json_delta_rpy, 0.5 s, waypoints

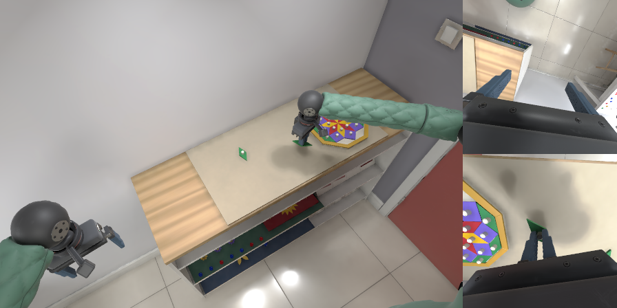R 722 -377 77, 0 -1 -100, -19 98 -1, 11. L 626 396 324, 0 0 -100, 0 100 0, 110. Base. Camera 264 186 990, 51 -26 -82, -55 -83 -8

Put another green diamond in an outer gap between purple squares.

{"right": {"position": {"x": -59.0, "y": -124.2, "z": -4.5}, "rotation": {"roll": 0.3, "pitch": 0.2, "yaw": 18.7}, "grip": 0.00}, "left": {"position": {"x": -0.1, "y": -0.6, "z": 0.1}}}
